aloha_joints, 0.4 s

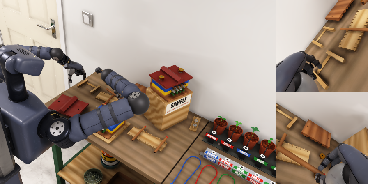R joints 119 42 -115 114 70 -72 86, 549 -166 131, 0 0 -100, 98 -18 0, 0, tips 15 36 124, 16 57 125, 6 45 65, -10 42 58, -22 41 53. L joints 95 53 -93 110 72 -59 38, 560 166 92, 0 0 -100, -90 43 0, 48, tips 15 -4 124, 15 -89 125, 7 -44 74, -10 -40 66, -21 -39 60. Torso joints 618. Base. Camera -501 -908 1153, 68 41 -61, 56 -83 7
[1.659, 0.918, -1.624, 1.913, 1.252, -1.025, 0.655, 0.49, 0.015, -0.004, 0.124, 0.015, -0.089, 0.125, 0.007, -0.044, 0.074, -0.010, -0.040, 0.066, -0.021, -0.039, 0.060, 2.073, 0.729, -1.999, 1.988, 1.218, -1.250, 1.506, 0.00, 0.015, 0.036, 0.124, 0.016, 0.057, 0.125, 0.006, 0.045, 0.065, -0.010, 0.042, 0.058, -0.022, 0.041, 0.053, 0.618, 0.000, 0.000, 0.000]

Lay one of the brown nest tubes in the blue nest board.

[1.658, 0.918, -1.624, 1.912, 1.251, -1.024, 0.655, 0.49, 0.015, -0.004, 0.124, 0.015, -0.089, 0.125, 0.007, -0.044, 0.075, -0.010, -0.040, 0.066, -0.021, -0.039, 0.060, 2.072, 0.938, -1.946, 2.022, 1.425, -0.965, 0.749, 0.00, 0.016, 0.042, 0.122, 0.017, 0.052, 0.124, 0.006, 0.045, 0.064, -0.010, 0.041, 0.058, -0.021, 0.040, 0.053, 0.619, 0.000, 0.000, 0.000]
